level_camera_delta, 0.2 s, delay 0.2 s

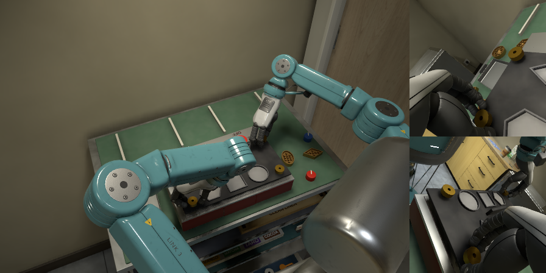R 154 746 684, -1 100 0, -63 -1 -77, 28, tips 15 25 125, 24 68 125, 7 68 125. L -56 746 464, -1 100 0, 100 1 4, 28, tips 16 -25 124, 24 -68 125, 6 -69 126. Base. Camera 1683, -2 73 68, 100 3 0

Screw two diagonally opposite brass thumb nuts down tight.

R501500502501506499477t500507500i500493500m500493500 L498501500500506498489t499494500i499505500m500506499 B500500500
